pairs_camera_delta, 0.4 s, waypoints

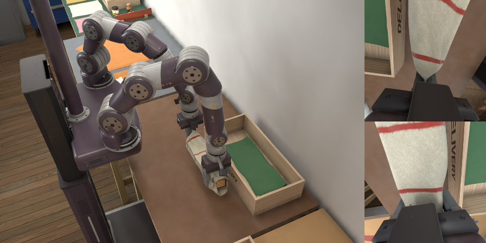R 124 213 1268, 5 77 64, 93 -27 25, 65. L 36 61 1430, 5 75 66, -93 27 -25, 8. Base. Camera 1923, -6 -75 -66

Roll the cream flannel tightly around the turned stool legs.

R: position x=+57 y=-46 z=-14 rotation rx=+1.8 ry=+0.0 rz=-1.3 grip=-2 | L: position x=+58 y=-38 z=-7 rotation rx=+0.1 ry=+0.1 rz=-1.3 grip=-2 | base forward=-1 left=+0 turn_left=+0.0
